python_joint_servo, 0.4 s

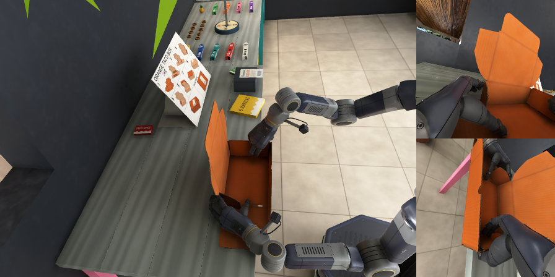R joints 5 55 -41 78 35 -87 -35, 579 -17 44, 26 -29 -92, 36 91 -19, 33, tips 15 26 123, 23 73 125, 6 74 124, -10 41 60, -22 40 54. L joints 31 19 -6 78 83 -54 -25, 603 233 28, 45 -80 -40, -86 -27 -43, 96, tips 28 11 123, 21 -105 124, 4 -107 125, -13 -107 122, -28 -105 102. Torso joints 447. Base. Camera 354 710 874, 37 -60 -70, -90 -42 -12
right.servo_j([0.088, 0.962, -0.718, 1.359, 0.609, -1.520, -0.617])
right.gripper.move(0.033)
right.move_thumb(0.015, 0.026, 0.123)
right.move_index(0.023, 0.073, 0.125)
right.move_middle(0.006, 0.074, 0.124)
right.move_ring(-0.010, 0.041, 0.060)
right.move_little(-0.022, 0.040, 0.054)
left.servo_j([0.540, 0.326, -0.108, 1.361, 1.447, -0.943, -0.434])
left.gripper.move(0.096)
left.move_thumb(0.028, 0.011, 0.123)
left.move_index(0.021, -0.105, 0.124)
left.move_middle(0.004, -0.107, 0.125)
left.move_ring(-0.013, -0.107, 0.122)
left.move_little(-0.028, -0.105, 0.102)
torso.move(0.447)
base.move(0.000, 0.000, 0.000)

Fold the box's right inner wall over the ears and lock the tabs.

right.servo_j([0.160, 0.923, -0.719, 1.368, 0.788, -1.423, -1.035])
right.gripper.move(0.045)
right.move_thumb(0.015, 0.017, 0.125)
right.move_index(0.023, 0.076, 0.125)
right.move_middle(0.006, 0.077, 0.125)
right.move_ring(-0.010, 0.040, 0.065)
right.move_little(-0.021, 0.039, 0.059)
left.servo_j([0.539, 0.328, -0.106, 1.340, 1.461, -0.945, -0.474])
left.move_thumb(0.012, 0.017, 0.120)
left.move_index(0.021, -0.106, 0.125)
left.move_middle(0.004, -0.106, 0.125)
left.move_little(-0.028, -0.104, 0.102)
